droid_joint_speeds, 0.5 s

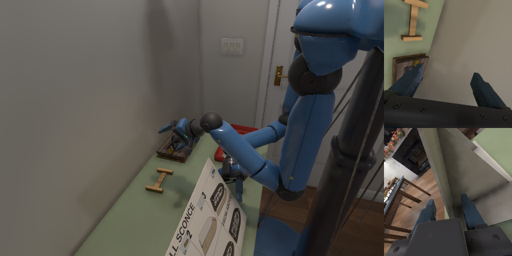R joints -49 -3 93 67 -59 -46, 248 242 110, -25 91 -32, 87 6 -50, 52. L joints -6 -7 135 5 -73 -74, 523 152 254, 80 -16 -57, 59 24 77, 94. Torso joints 735. Base. Camera 137 811 766, 35 -78 -53, -92 -38 -4

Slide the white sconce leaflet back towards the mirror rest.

[0.00, 0.00, 0.00, 0.00, 0.00, 0.00, 0.95, 0.00, 0.00, 0.00, 0.00, 0.00, 0.00, 0.00, 0.000, 0.000, 0.000, 0.000]
